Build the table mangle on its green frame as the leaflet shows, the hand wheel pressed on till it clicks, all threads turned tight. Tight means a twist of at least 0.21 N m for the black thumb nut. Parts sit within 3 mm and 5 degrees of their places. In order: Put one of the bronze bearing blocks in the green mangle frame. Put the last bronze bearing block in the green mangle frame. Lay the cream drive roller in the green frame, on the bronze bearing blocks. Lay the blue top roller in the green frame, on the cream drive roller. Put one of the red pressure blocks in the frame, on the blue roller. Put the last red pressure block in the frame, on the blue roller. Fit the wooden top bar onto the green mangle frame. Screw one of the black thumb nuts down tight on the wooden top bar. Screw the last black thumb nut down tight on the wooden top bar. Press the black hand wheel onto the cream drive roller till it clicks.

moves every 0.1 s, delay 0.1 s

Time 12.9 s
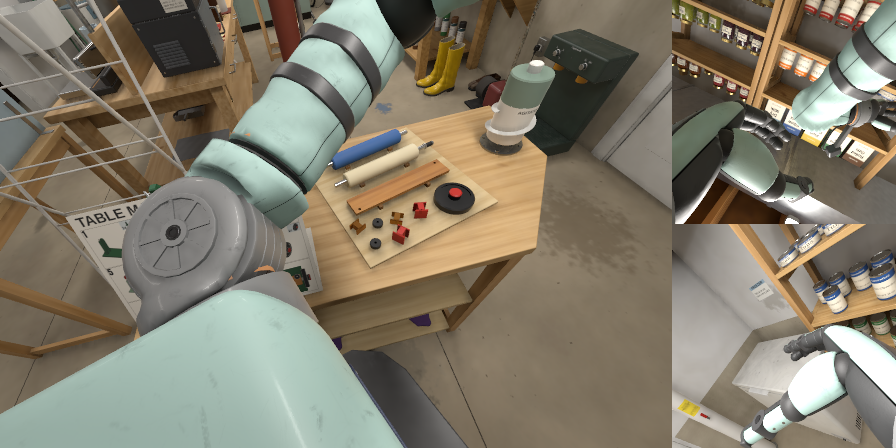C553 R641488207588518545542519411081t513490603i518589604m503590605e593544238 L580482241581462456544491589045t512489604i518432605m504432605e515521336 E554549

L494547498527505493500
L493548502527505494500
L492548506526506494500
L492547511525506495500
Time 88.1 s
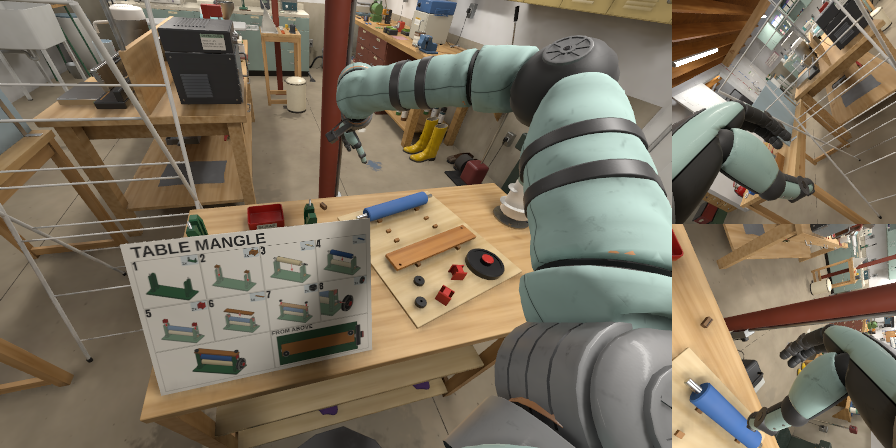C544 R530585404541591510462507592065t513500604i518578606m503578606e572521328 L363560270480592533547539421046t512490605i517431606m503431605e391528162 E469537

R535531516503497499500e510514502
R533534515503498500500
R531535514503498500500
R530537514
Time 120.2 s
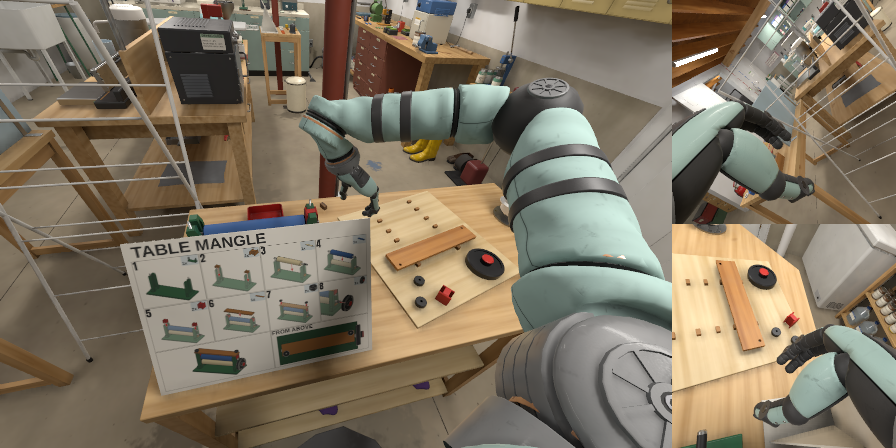C544 R526592362489595531582526449046t512510604i518569606m503569605e577530330 L363560270480592533547539421046t512490605i517431606m503431605e391528162 E469537

R536500486493525511500
R536500485493525511500
R536502485493525510500
R535505485493525510500
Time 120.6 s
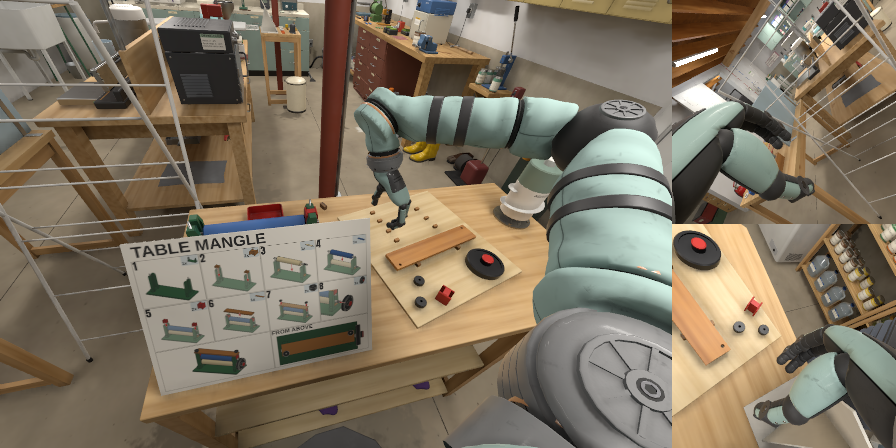C544 R541592355484595526552530420046t512510604i518569606m503569605e595532321 L363560270480592533547539421046t512490605i517431606m503431605e391528162 E469537

R535509485493524510500
R535512485493524510500
R535515485493524510500
R535519485493524510500
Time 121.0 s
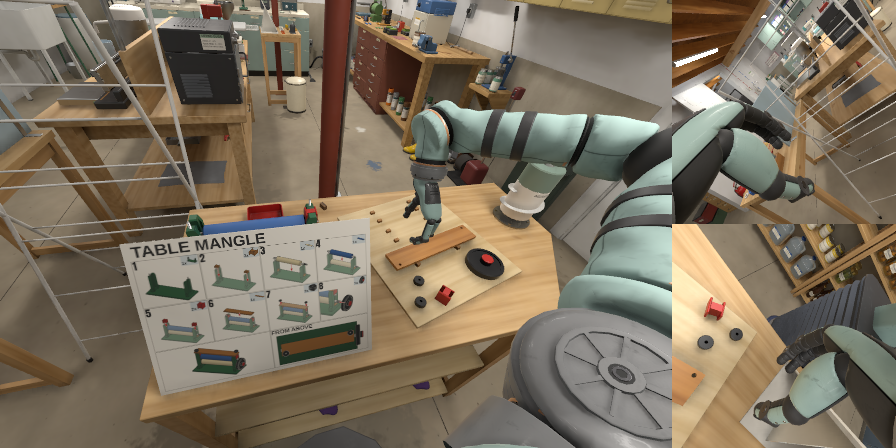C544 R556597349479595523514526405046t512510604i518569606m503569605e608531309 L363560270480592533547539421046t512490605i517431606m503431605e391528163 E469537

R535525485494524511500
R535530485494524511500
R534532484493524510500
R533533484493524510500
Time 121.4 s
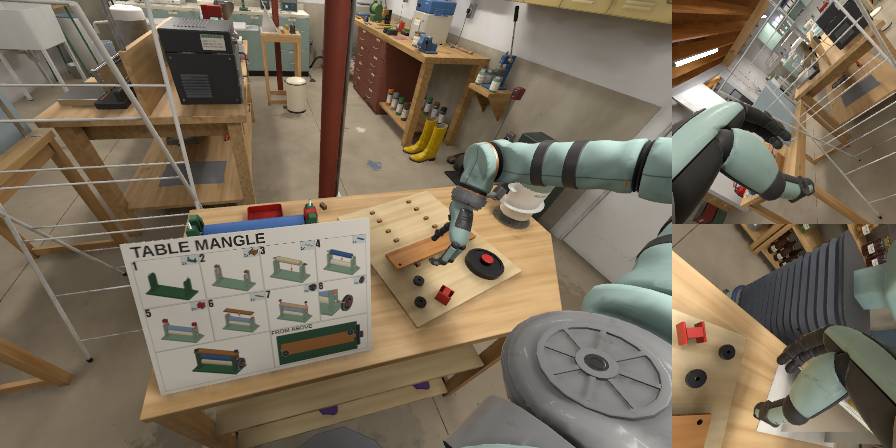C544 R573612342471593523470514406046t512510604i518569606m503569605e615529299 L363560270480592533547539421046t512490605i517431606m503431605e390528163 E469537

R530531486495522509500
R527527488496518507500
R521520490496514506500
R514513493497510504500
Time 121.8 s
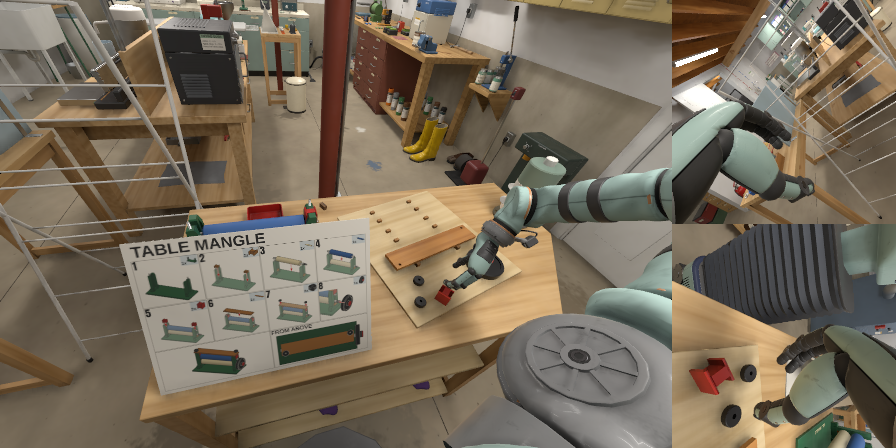C544 R585624337467591525443502418046t512510604i518569606m503569605e616530298 L363560270480592533547539421046t512490605i517431606m503431605e390528163 E469537

R507506496499506502500
R502501498
hold
hold
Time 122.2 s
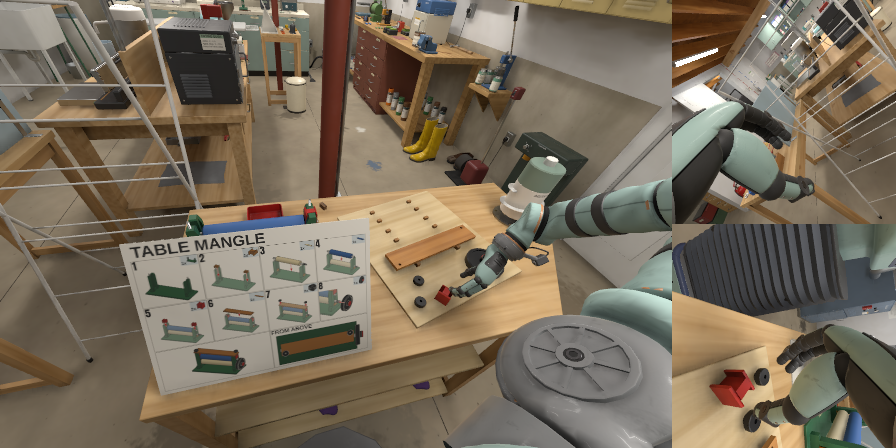C544 R587626336467591526439500421046t512510604i518569606m503569605e616531298 L363560270480592533547539421046t512490605i517431606m503431605e390528163 E469537

hold
hold
R499498499
R498498499
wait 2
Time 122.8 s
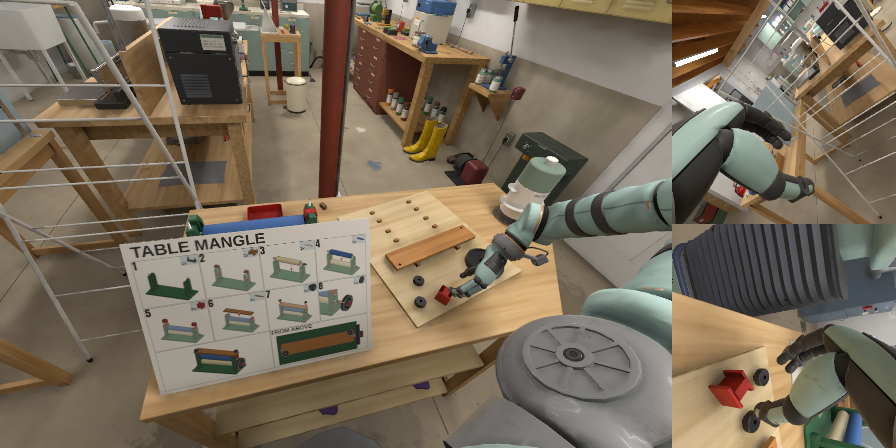C544 R586626336467591526439500421046t512510604i518569606m503569605e616530298 L363560270480592533547539421046t512490605i517431606m503431605e390528163 E469537

hold
R498512501t500501500i500499500
R497524503500501500500
R497525503
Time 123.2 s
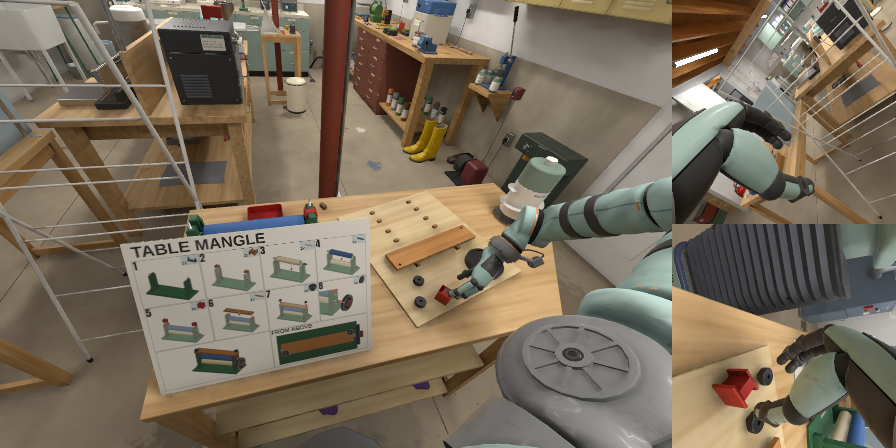C544 R585632337467591526438500421045t512510604i518568606m503569605e614534302 L363560270480592533547539421046t512490605i517431606m503431605e390528163 E469537

R497520502
R498517501
R499513500
R500507499
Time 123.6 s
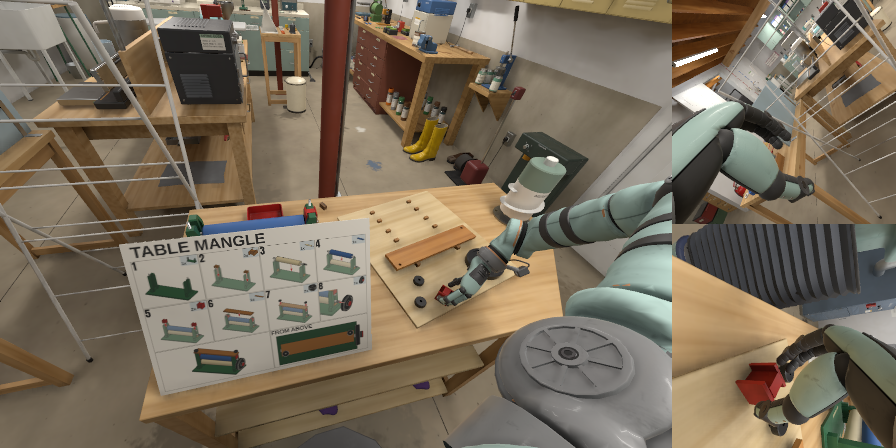C544 R584640338467591526438500421045t512511604i518568606m503569605e613539306 L363560270480592533547539421046t512490605i517431606m503431605e390528163 E469537

hold
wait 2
Rt500505500i500495500m500495500
hold
Ri500495500m500495500
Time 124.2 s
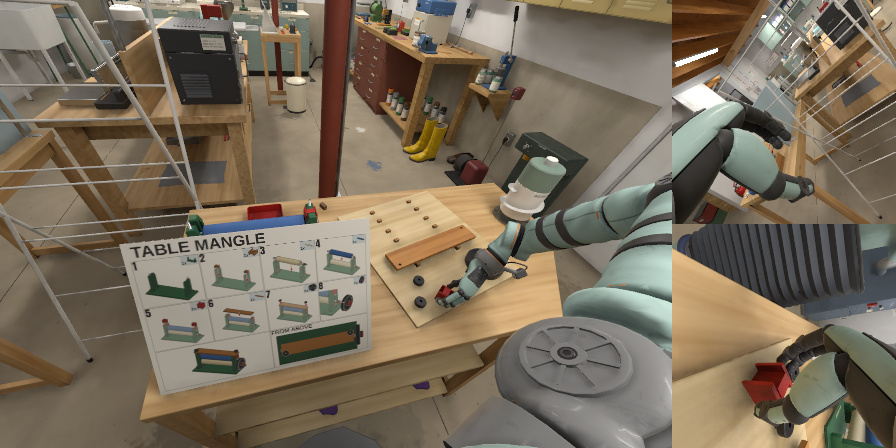C544 R584641338467591526438500421039t512514605i518565606m503565605e612540307 L363560270480592533547539421046t512490605i517431606m503431605e390528163 E469537

Rt500504500i500494500m500495500
Rt500504500i500494500m500495500
Rt500504500i500493500m500495500
Rt500504500i500493500m500495500
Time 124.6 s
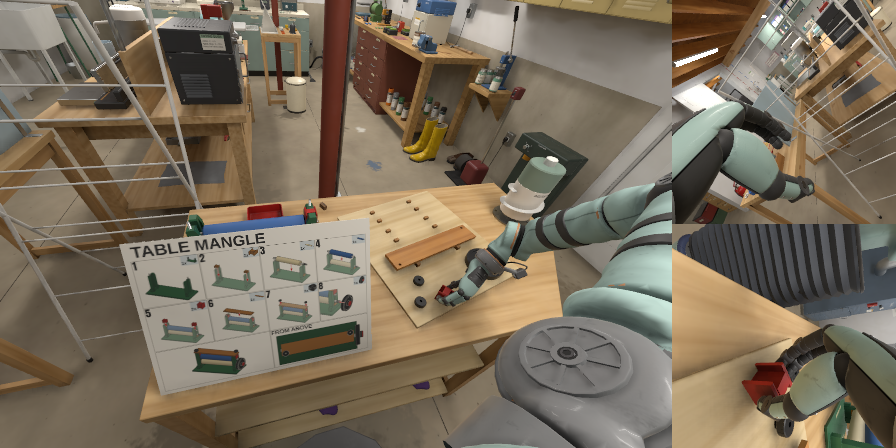C544 R584641338467591526438500421030t512517605i518559606m503560605e612540307 L363560270480592533547539421046t512490605i517431606m503431605e390528163 E469537

Rt501500500i500498500m500495500
Ri500499499m500495500
Rt500504500i500495499m500499500
Rt500511498i500492498m500499499
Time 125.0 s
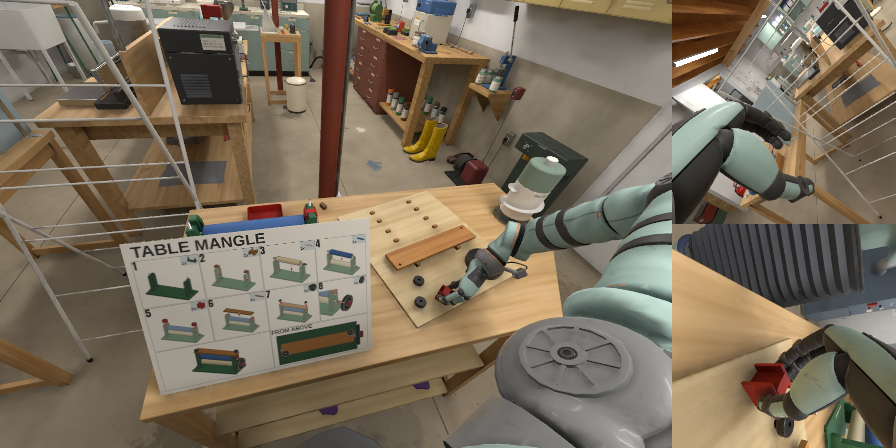C544 R584641338467591526438500421027t513516605i518556606m503556606e612540307 L363560270480592533547539421046t512490605i517431606m503431605e390528163 E469537

Rt501516496i499489497m500498498
R499490500t501517496i499489497m500496498
R499476500t501515496
R495464502500501500500
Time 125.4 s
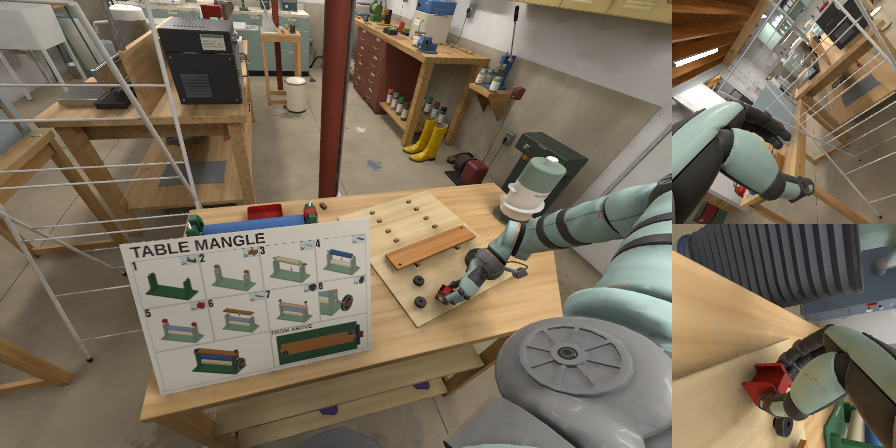C544 R584638338467591526438500421025t512518604i518555606m503556605e613537304 L363560270480592533547539421046t512490605i517431606m503431605e390528163 E469537

R486458506500502501500
R477459511500503501500
R468463516500504500500
R463467519500505500500
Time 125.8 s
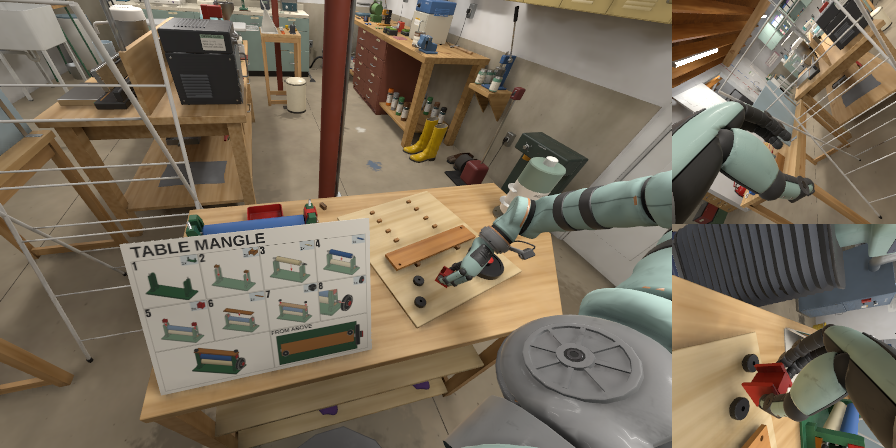C544 R574619344469591528434500424025t512518604i518555606m503556605e615530299 L363560270480592533547539421046t512490605i517431606m503431605e390528163 E469537

R461468520500505501500
R460468519500505501500
R460468519500505501500
R461469519500505501500
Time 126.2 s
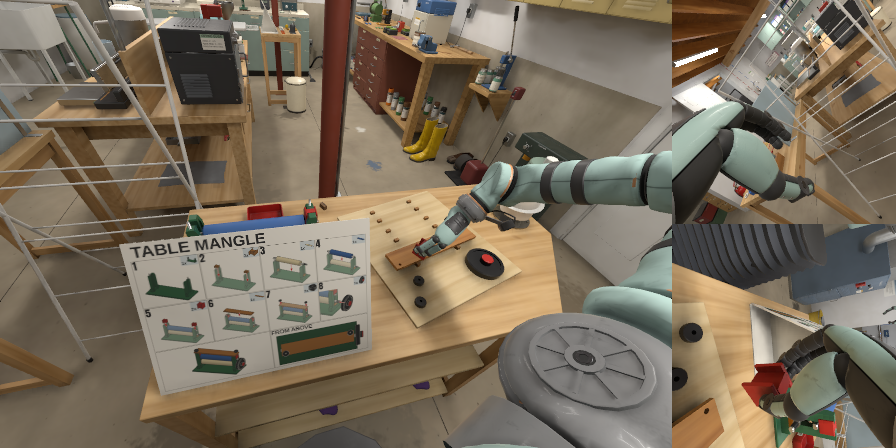C544 R559607351470591530430500429025t512518604i518555606m503556605e613530301 L363560270480592533547539421046t512490605i517431606m503431605e390528163 E469537

R461469519500505501500
R459470519500505500500
R457473518500505500500
R455477516501506501500e481503522
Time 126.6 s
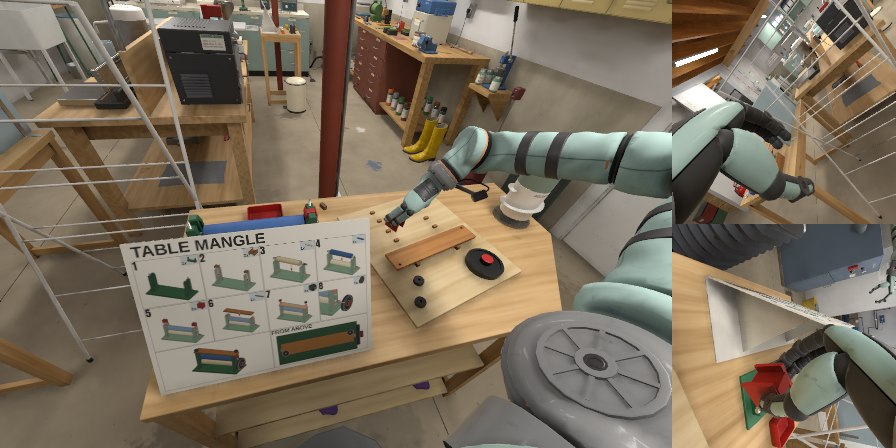C544 R541595360473591531425500434025t512518604i518555606m503556605e608533309 L363560270480592533547539421046t512490605i517431606m503431605e390528163 E469537

R452481514501507501500e478502523
R450485511500506501500e475503524
R449490509500506501500e472503524
R448494508501507500500
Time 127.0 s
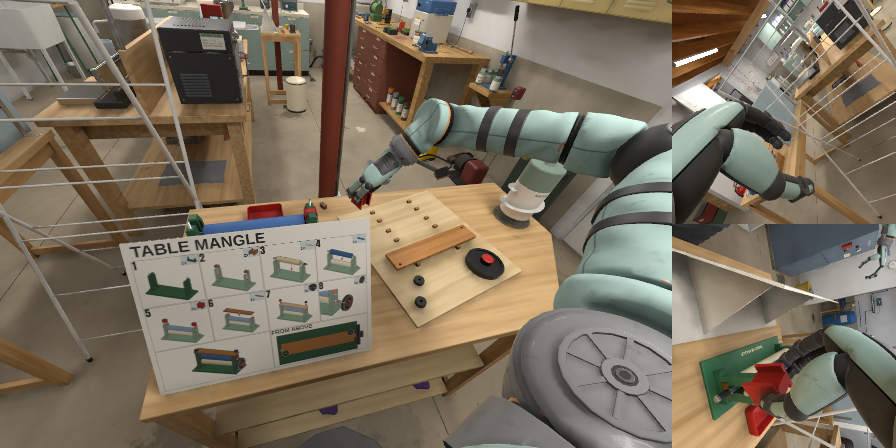C544 R519587367475591533419499442025t512518604i518555606m503556605e597533320 L363560270480592533547539421046t512490605i517431606m503431605e391528162 E469537

R448497507501507500500
R448498506501506501500
R448499505500506501500
R447499505500507500500
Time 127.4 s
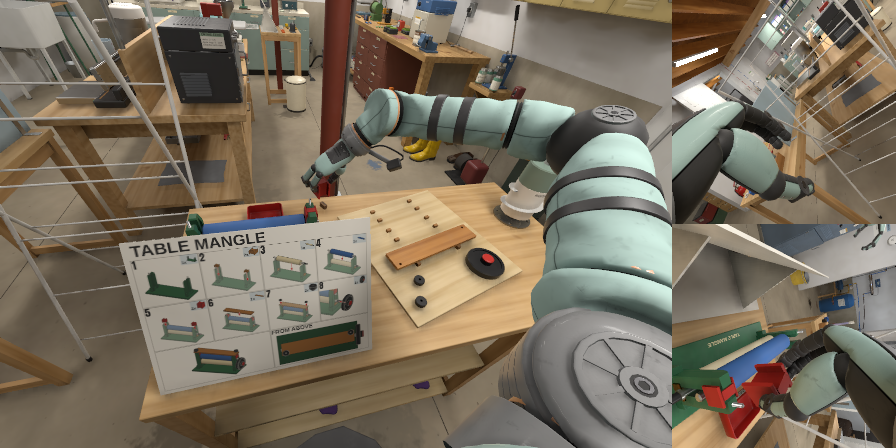C544 R493586371479591536413500451025t512518604i518555606m503556605e581534329 L363560269480592533547539421046t512490605i517431606m503431605e391528162 E469537

R447499505501507500500
R447499504501506501500
R447500501501506501500
R448501496501506500500
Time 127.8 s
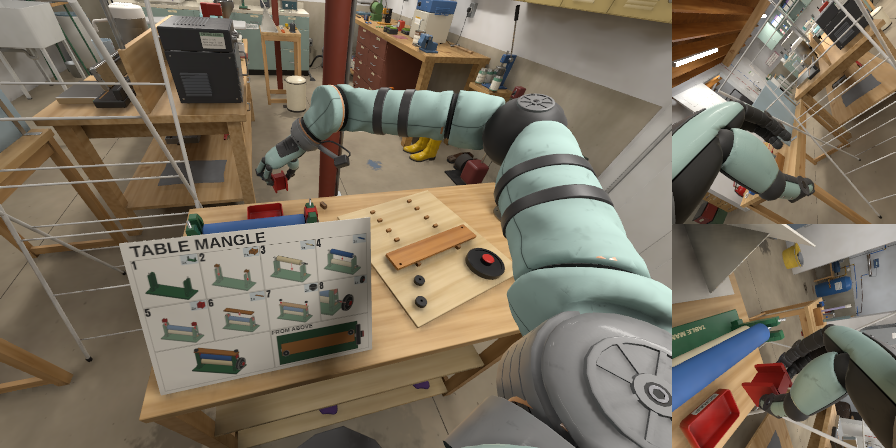C544 R472586373482591538409500458025t512518604i518555606m503556605e561534334 L363560269480592533547539421046t512490605i517431606m503431605e391528162 E469537

R449501491500506500500
R450502486500506501500
R451503481501506501500
R452503479501506500500
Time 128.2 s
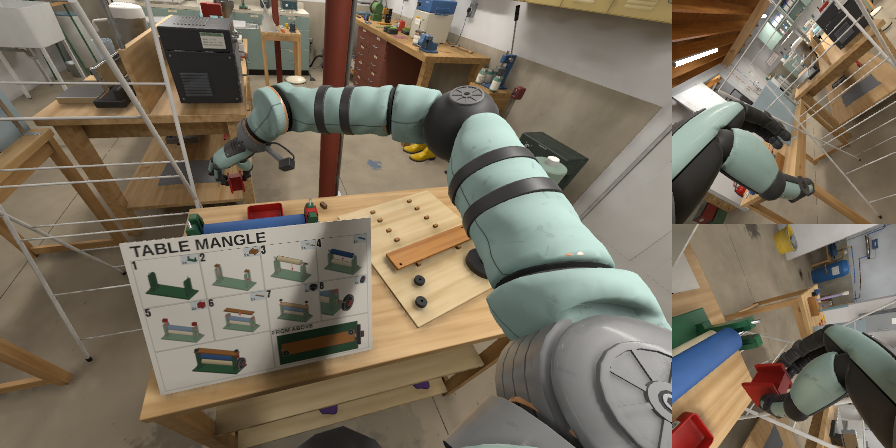C544 R446587367486591539405499468025t512518604i518555606m503556605e541533333 L363560269480592533547539421046t512490605i517431606m503431605e391528162 E469537

R454504478500506500500
R462509481500504500500
R477518487501503500500
R490518494
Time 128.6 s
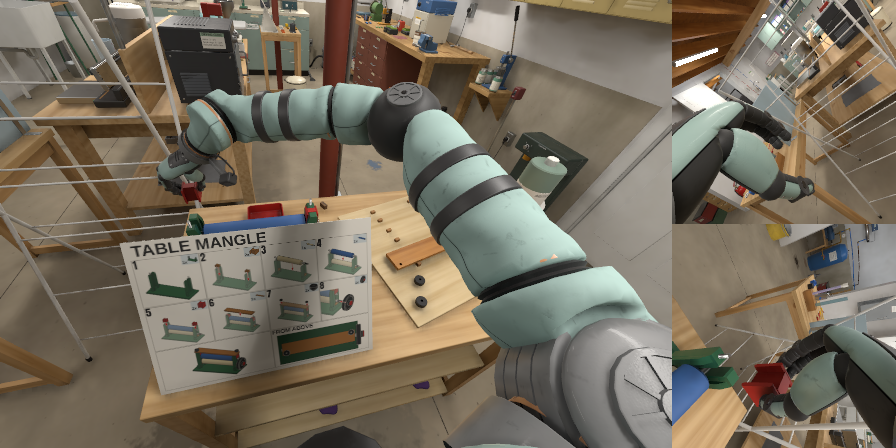C544 R430590360489591540403500474025t512519604i518555606m503556605e525534329 L363560269480592533547539421046t512490605i517431606m503431605e392528162 E469537

R498508498
R502501499500500501500
hold
hold
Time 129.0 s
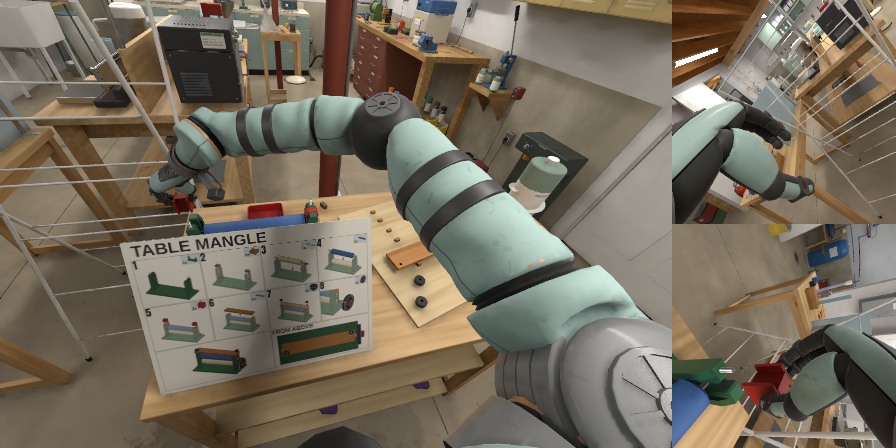C544 R428594359489591540403499475025t512518604i518555606m503556605e523535329 L364560269480592533547539421046t512490605i517431606m503431605e391528162 E469537

hold
R502499500
R504499500t503515497
hold
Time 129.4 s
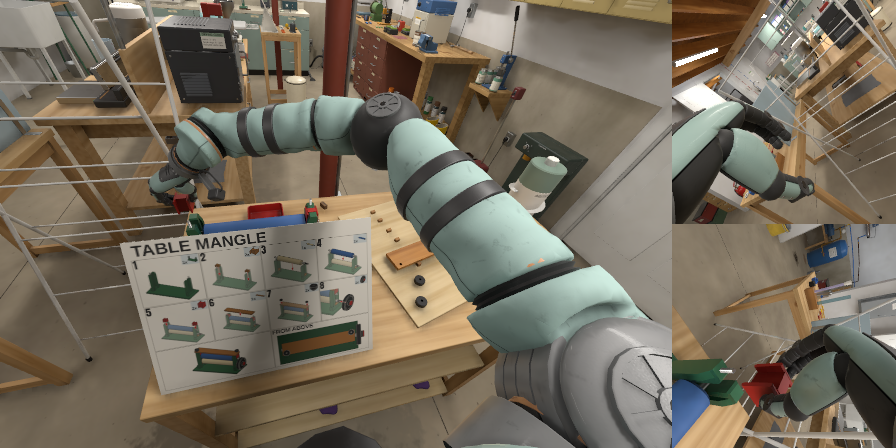C544 R429594359489591540403500475025t512519604i518555606m503556605e524536329 L363560269480592533547539421046t512490605i517431606m503431605e392528162 E469537

hold
hold
hold
R500509498498499500500
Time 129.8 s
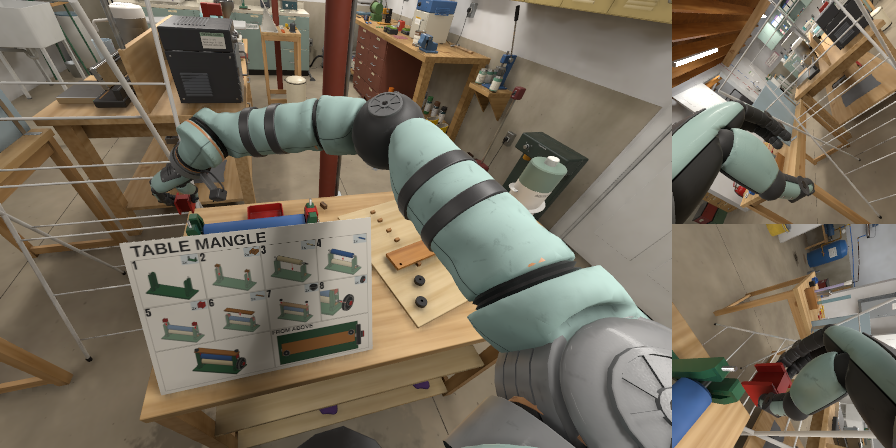C544 R429594359489591541403500475025t513518604i518555606m503556605e524535329 L363560269480592533547539421046t512490605i517431606m503431605e391528162 E469537

R500518498497499500500
R501519498
R501515499t501515497
R501512499
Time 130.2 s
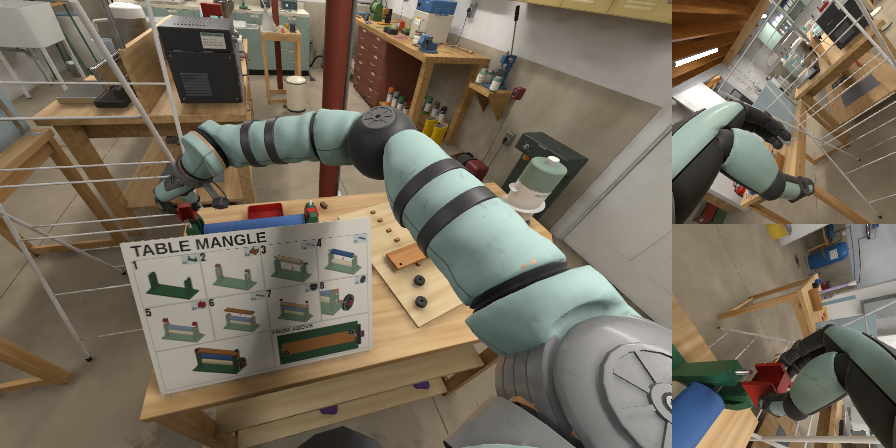C544 R429601359489592538403499474025t513518604i518555606m503556605e523541329 L363560269480592533547539421046t512490605i517431606m503431605e391528162 E469537

R502509499
R502508499
R502509499
R502509499
